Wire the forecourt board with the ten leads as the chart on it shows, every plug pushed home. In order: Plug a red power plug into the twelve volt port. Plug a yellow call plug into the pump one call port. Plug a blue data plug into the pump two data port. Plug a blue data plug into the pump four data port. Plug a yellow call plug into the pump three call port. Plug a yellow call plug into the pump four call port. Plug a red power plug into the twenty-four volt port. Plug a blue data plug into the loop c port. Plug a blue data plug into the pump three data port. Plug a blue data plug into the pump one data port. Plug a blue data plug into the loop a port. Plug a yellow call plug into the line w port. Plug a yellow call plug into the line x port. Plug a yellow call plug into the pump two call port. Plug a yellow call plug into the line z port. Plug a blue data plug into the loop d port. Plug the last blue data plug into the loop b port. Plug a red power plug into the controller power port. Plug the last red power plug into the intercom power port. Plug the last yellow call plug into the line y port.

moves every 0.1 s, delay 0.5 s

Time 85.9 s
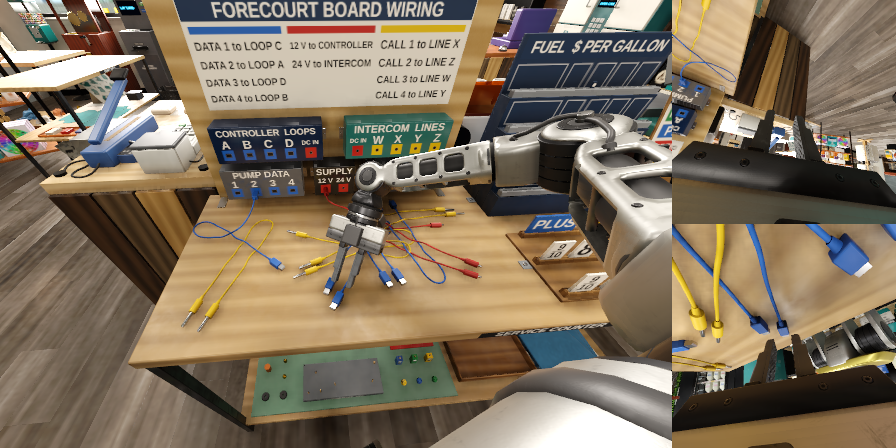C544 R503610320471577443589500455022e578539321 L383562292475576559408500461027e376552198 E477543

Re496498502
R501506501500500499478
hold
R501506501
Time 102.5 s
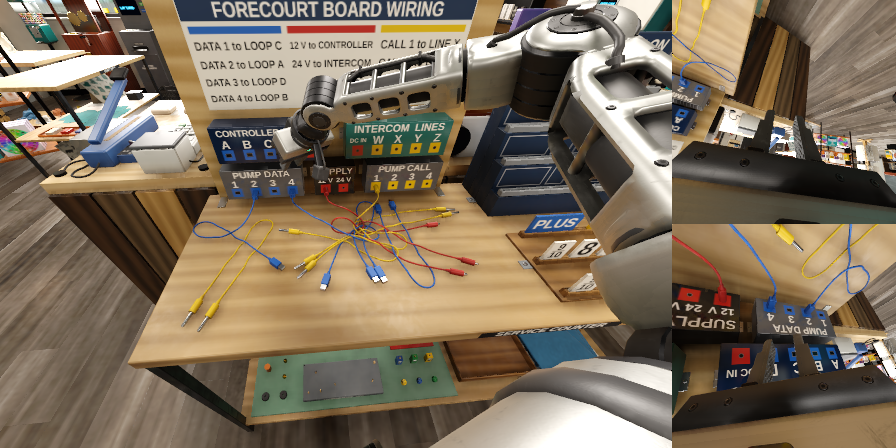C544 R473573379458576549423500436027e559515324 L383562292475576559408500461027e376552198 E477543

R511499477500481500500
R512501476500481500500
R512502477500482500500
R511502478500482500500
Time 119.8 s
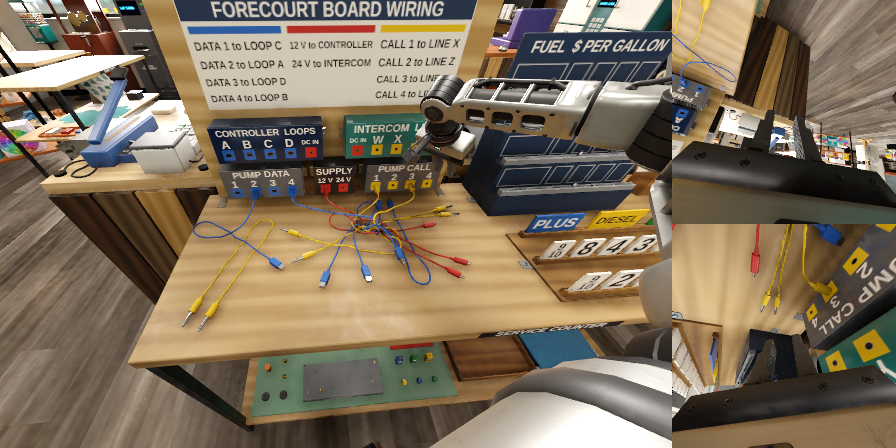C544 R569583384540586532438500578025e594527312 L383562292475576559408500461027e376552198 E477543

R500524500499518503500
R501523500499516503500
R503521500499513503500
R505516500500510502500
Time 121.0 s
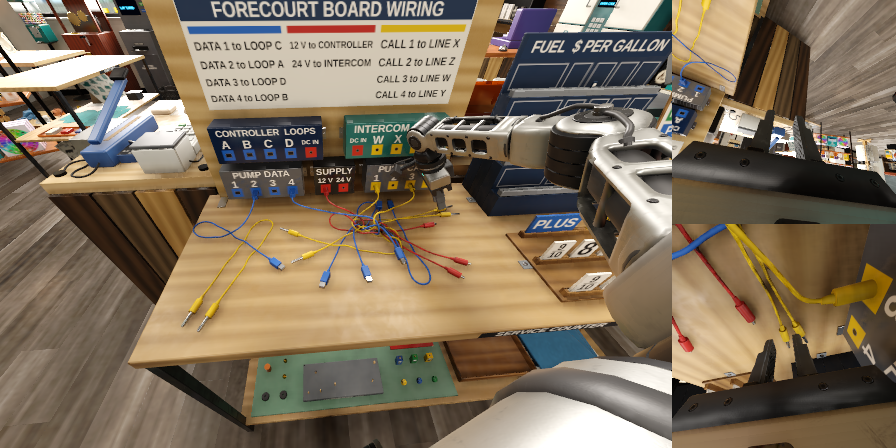C544 R573608383542591501495501600025e580537321 L383562292475577559408500461027e376552198 E477543

hold
R501501500
R503501500
R508502501
R513504501
R520507501500499500500
R525508501
R524510501501499500500
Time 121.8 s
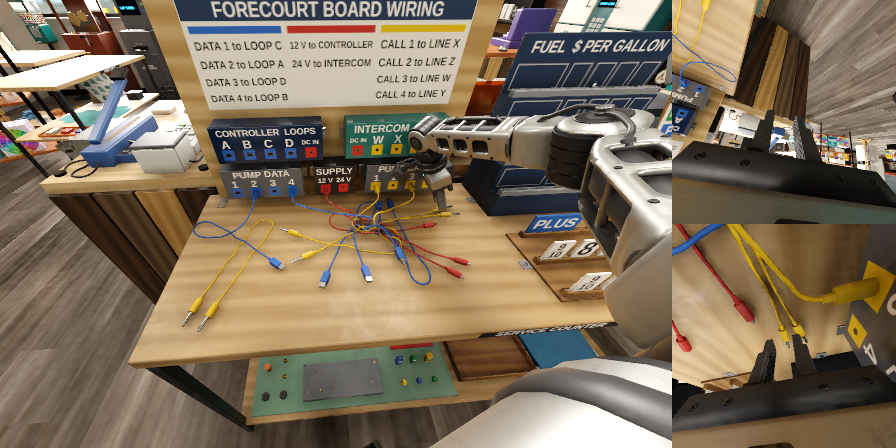C544 R573608383542591502495500600025e580537320 L383562292475577559408500461027e376552198 E477543

R520511502
R513511501
R505510500
R499508500
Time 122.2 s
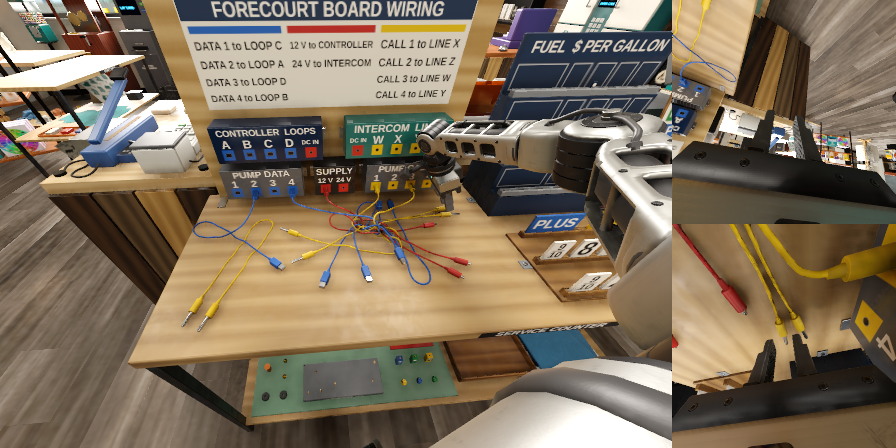C544 R580611384542591502494501600025e582538319 L383562292475576559408500461027e376552198 E477543

R495505500
R491502500500499500500
R489500499e496498503
R487500499e494496504
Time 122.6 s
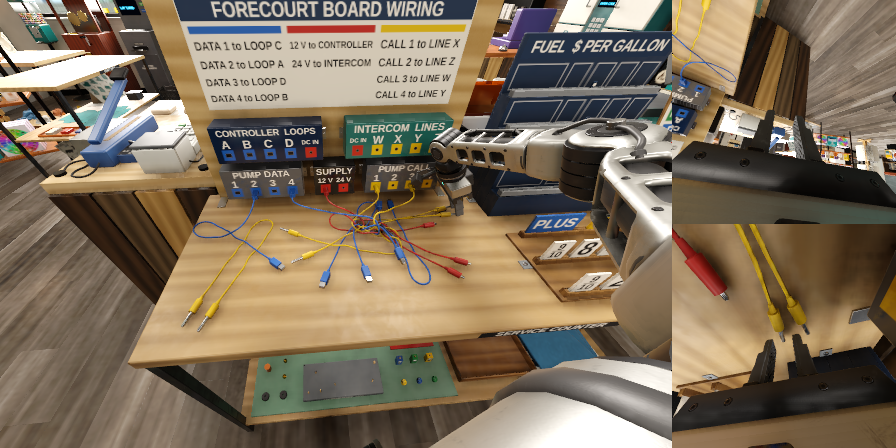C544 R587615384542591503494500600025e585540318 L383562292475577559408500461027e376552198 E477543

R487500499
R489500499
R492500500
R495500500
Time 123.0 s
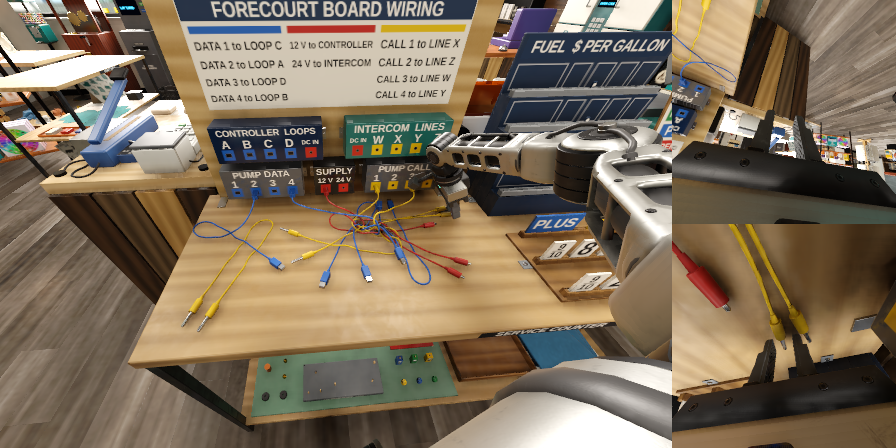C544 R585617384542591503493500600025e584541318 L383562292475577559408500461027e376552198 E477543

hold
hold
hold
R500500500500500500476
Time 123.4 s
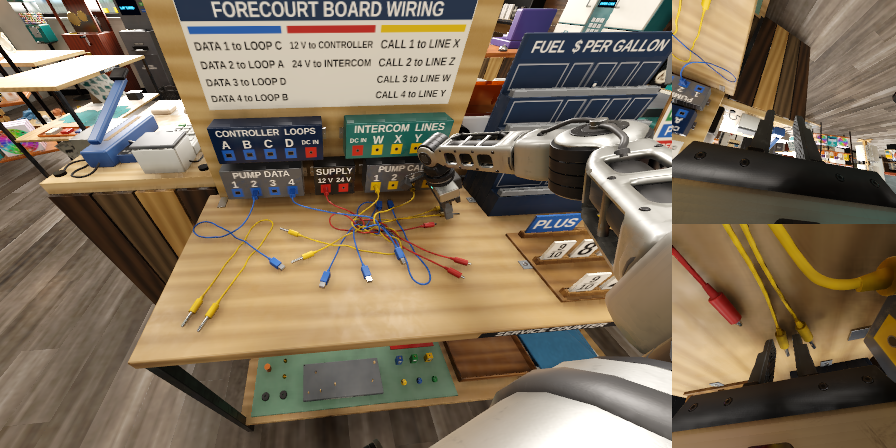C544 R580617384542591503493500600025e582540319 L383562292475577559408500461027e376552198 E477543

hold
hold
hold
hold
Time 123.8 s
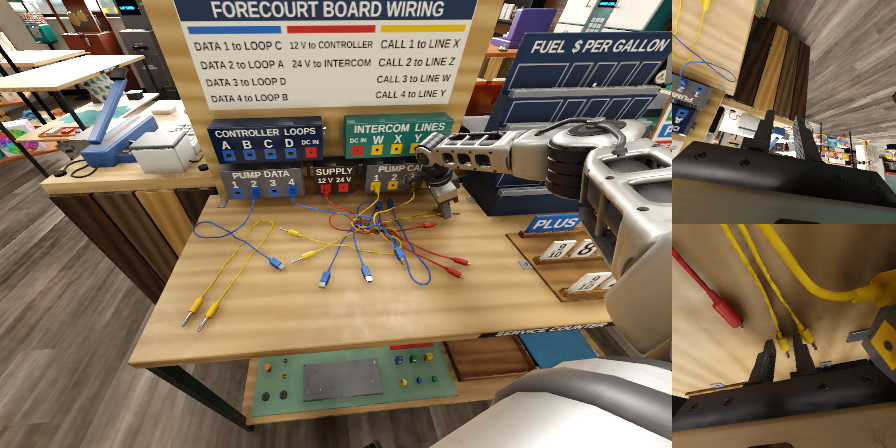C544 R579617384542591503493500600025e581540320 L383562292475576559408500461027e376552198 E477543

hold
R500499500
R499497500
R497492500
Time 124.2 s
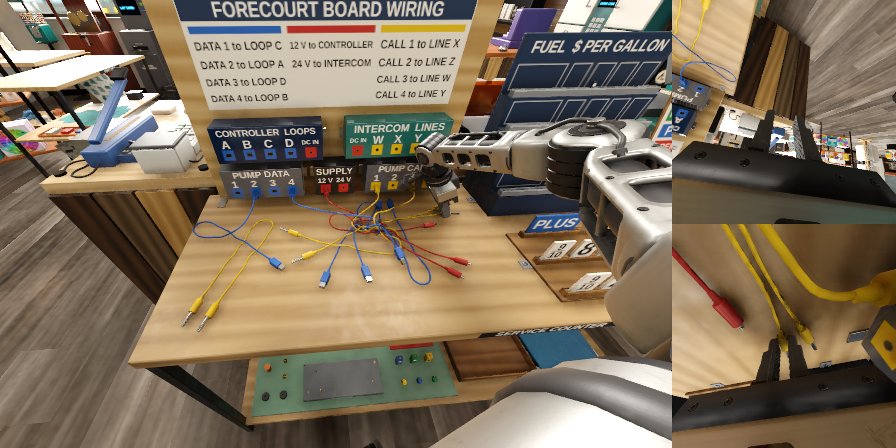C544 R579617384542591503493500600013e581540320 L383562292475576559408500461027e376552198 E477543

R496486500500498500500
R495481499500495500500
R495480499500491500500
R497481500499487500500
R499482501499484501500
R500483500500483501500
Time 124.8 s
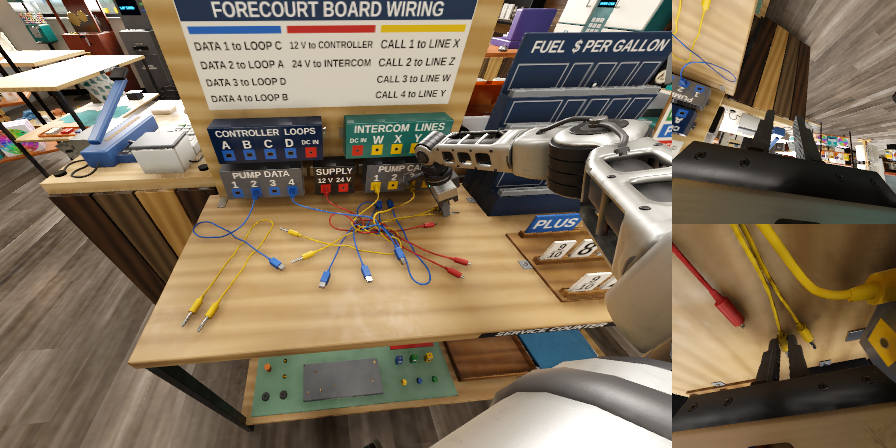C544 R578615384542591503493500600013e581540320 L383562292475577559408500461027e376552198 E477543

R500484500500482501500
R500485501500481501500
R500485500499482501500
R500484500499482501500
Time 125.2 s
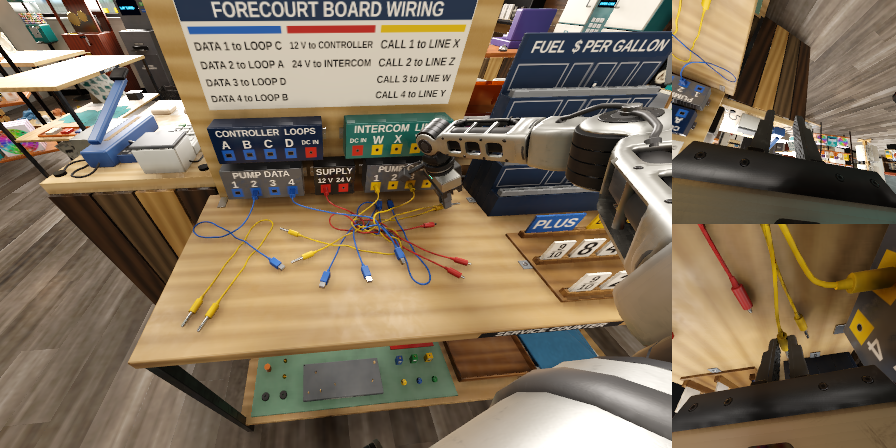C544 R576607383541591508480500598013e586536318 L383562292475576559408500461027e376552198 E477543

R500484500499482500500
R500484501500482500500e512493489
R500485500500482501500e512493489
R500485500499482501500
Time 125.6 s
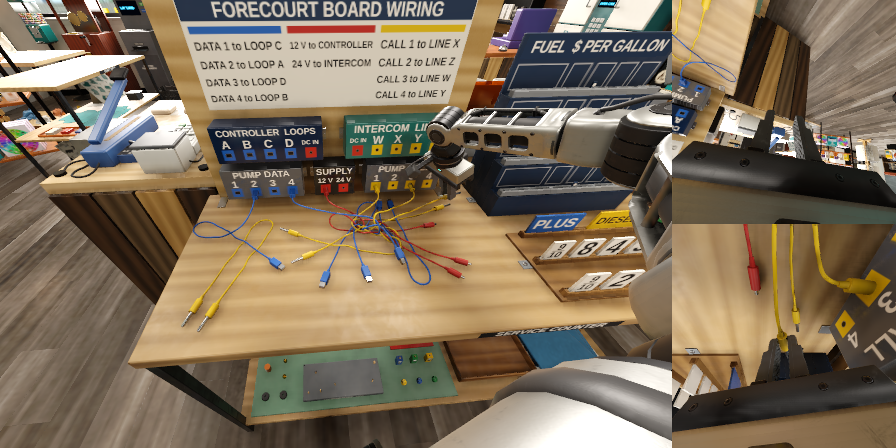C544 R576600384536591519454500589013e593533313 L383562292475577559408500461027e376552198 E477543

R500485500499481500500
R500484500499481500500
R499485500499482501500
R498486501499482501500
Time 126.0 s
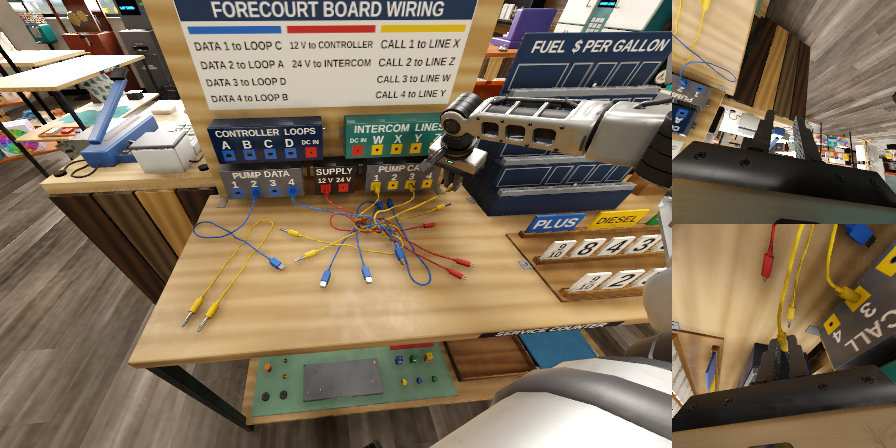C544 R576593384529592527431500573013e599530309 L383562292475577559408500461027e376552198 E477543

R496489501499482500500
R492492502499481500500
R489496502499481500500
R490501502499482500500
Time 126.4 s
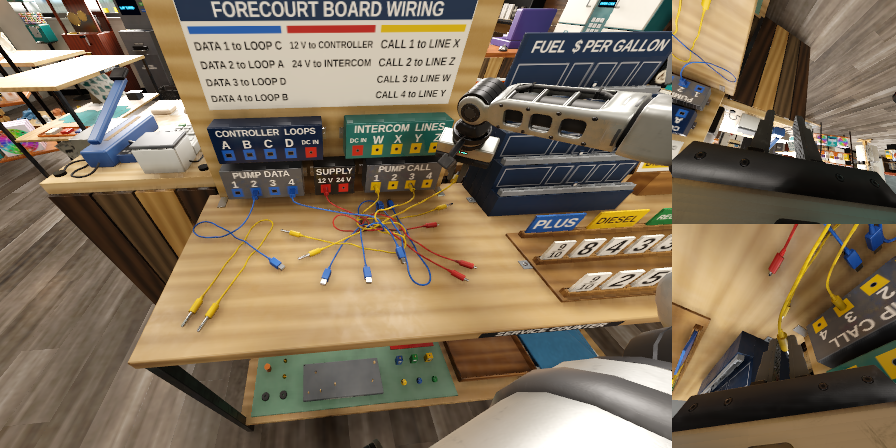C544 R576586384519592533414500551013e603529304 L383562292475577559408500461027e376552198 E477543

R491505502499483500500
R493507504499485500500
R496508506500488500500
R498507507500493500500
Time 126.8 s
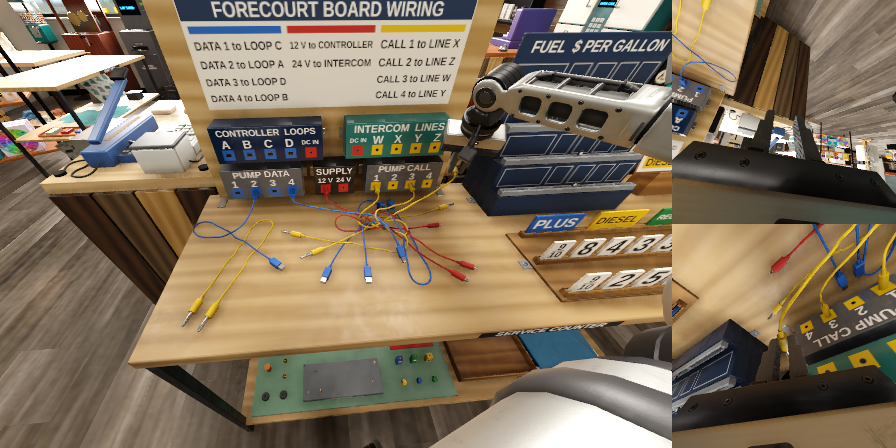C544 R575582384510593535404500529013e605529302 L383562292475576559408500461027e376552198 E477543

R499504506500496500500
R499501505
hold
hold
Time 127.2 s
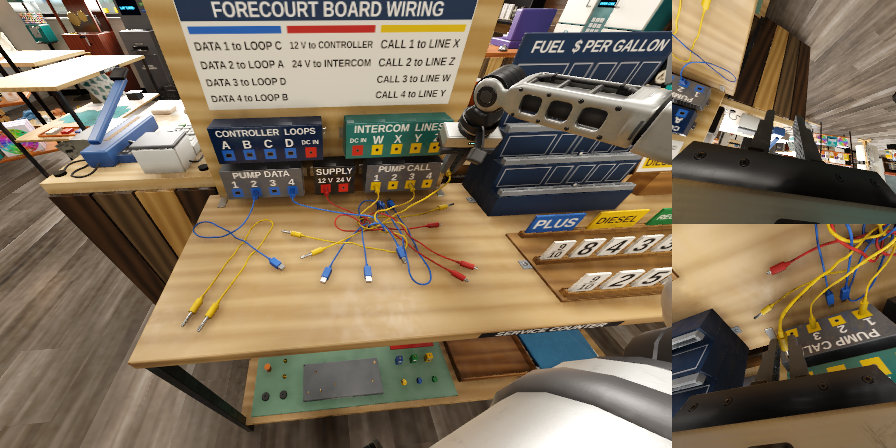C544 R570583385500594535400500500013e605529303 L383562292475576559408500461027e376552198 E477543

hold
hold
hold
hold
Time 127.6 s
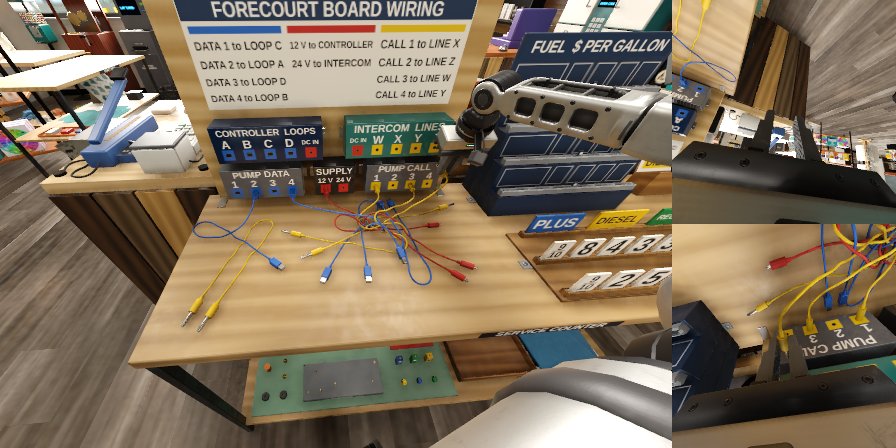C544 R569585388497594535400500492013e603530304 L383562292475577559408500461027e376552198 E477543

R500501500
R500503500
R500508501
R500513501
R500520501e498502502
R500525502501499500500e498503502
R500527503e497504503
R500526503
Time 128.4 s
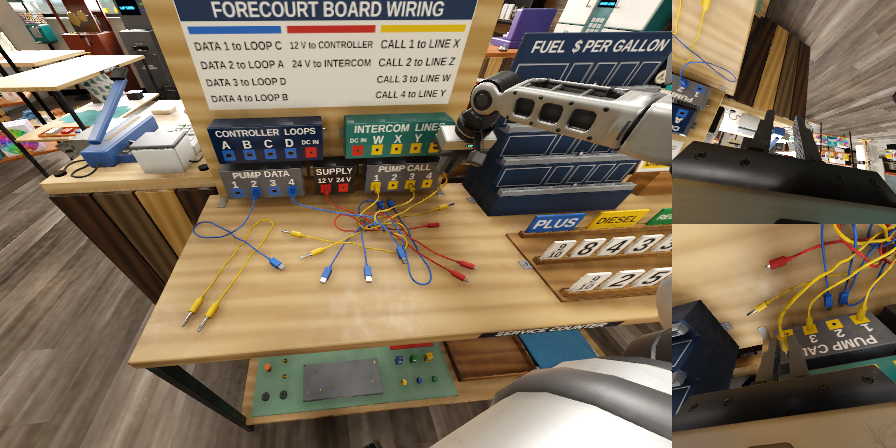C544 R569586388497593535400500492013e603530304 L383562292475577559408500461027e376552198 E477543

R500521504
R499515505501500500500
R499508507
R499504508
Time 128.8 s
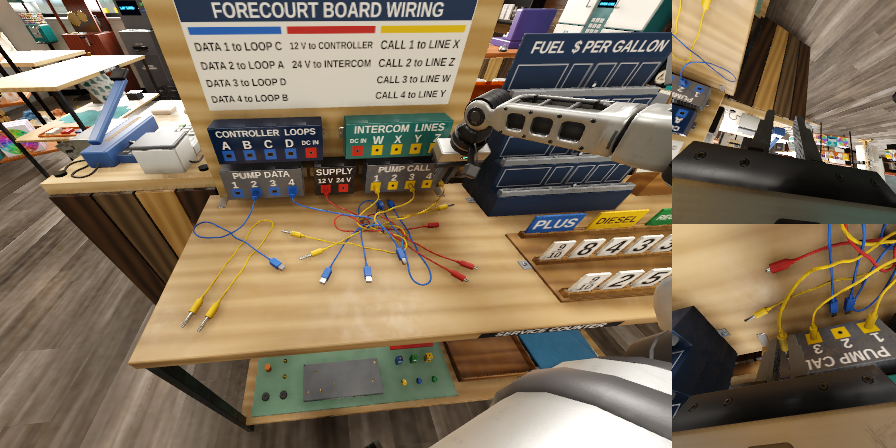C544 R570594389497593536400500492013e602531305 L383562292475576559408500461027e376552198 E477543

R499501509
R499500510
R499499513
R498499517503500501500
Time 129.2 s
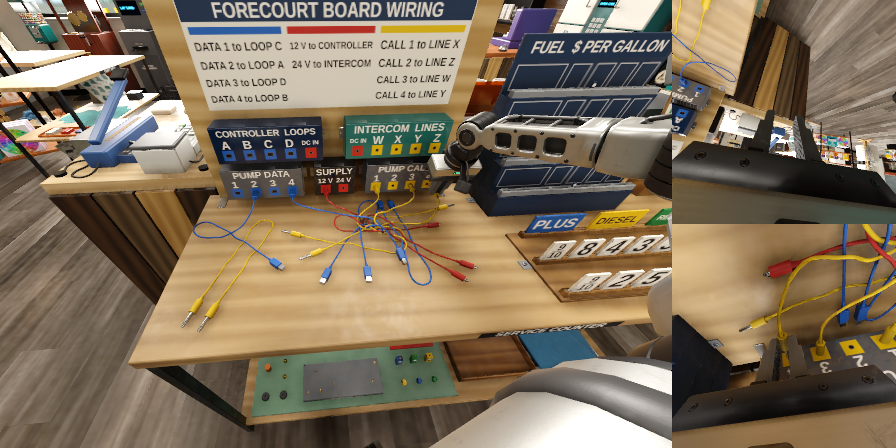C544 R569603391497593536400500491013e600534307 L383562292475576559408500461027e376552198 E477543

R497499521
R497498523
R497498523
R497497523506500501500
